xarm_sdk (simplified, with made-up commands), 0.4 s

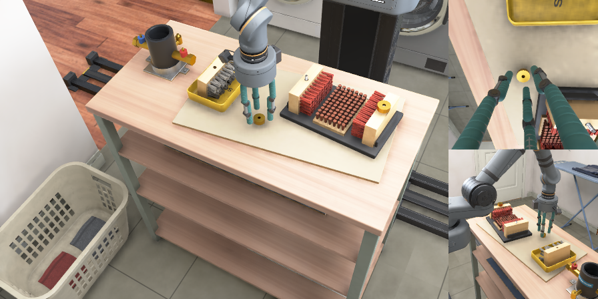R 550 -57 46, 0 1 -100, -78 -62 -1, 47. Base. Camera 1274 371 961, -49 -38 -78, -50 86 -10
arm.set_servo_cartesian([549.8, -57.0, 46.3, -179.6, 0.4, -51.7])
arm.set_gripper_position(313)
base.move(0.0, 0.0, 0.0)

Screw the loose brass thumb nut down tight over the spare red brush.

arm.set_servo_cartesian([549.1, -56.9, 28.8, -179.5, 0.4, -51.7])
base.move(0.0, -0.2, 0.0)
